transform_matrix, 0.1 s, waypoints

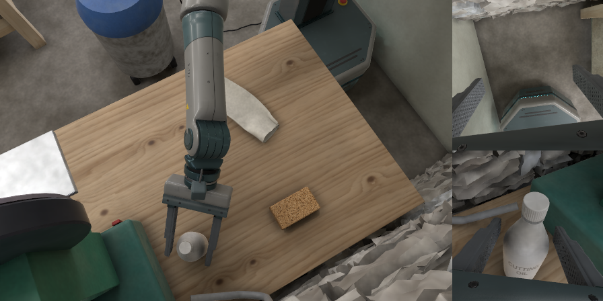R 633 -923 103, 62 -54 -57, -66 -75 0, 76. L 674 -5 160, 0 0 -100, 0 -100 0, 128. Camera 649 -828 765, -26 12 -96, 47 88 -2
right matrix: 0.431 -0.659 0.617 0.633 -0.376 -0.752 -0.541 -0.923 0.820 0.001 -0.572 0.103; gripper: 0.076
left matrix: 1.000 0.000 -0.002 0.674 0.000 -1.000 0.002 -0.005 -0.002 -0.002 -1.000 0.160; gripper: 0.128

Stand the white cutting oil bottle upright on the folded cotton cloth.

right matrix: 0.440 -0.657 0.612 0.633 -0.379 -0.754 -0.537 -0.923 0.814 0.005 -0.580 0.094
left matrix: 1.000 0.000 -0.001 0.673 0.000 -1.000 0.001 -0.005 -0.001 -0.001 -1.000 0.161
